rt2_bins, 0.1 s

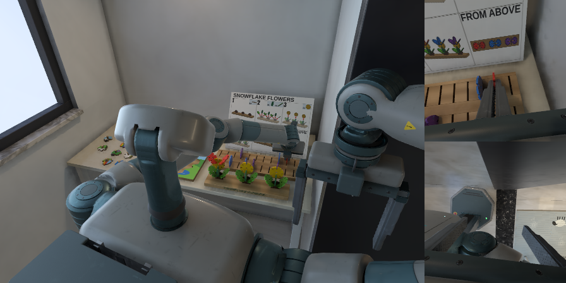R 186 -278 421, 0 0 -100, 0 -100 0, 128. L 880 -55 52, 57 9 -82, 15 -99 0, 3. Base. Camera -216 -247 845, 74 40 -54, 44 -89 -5

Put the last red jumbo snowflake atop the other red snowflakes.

0 128 128 128 128 128 128 0 123 133 142 128 128 128 254 128 128 128
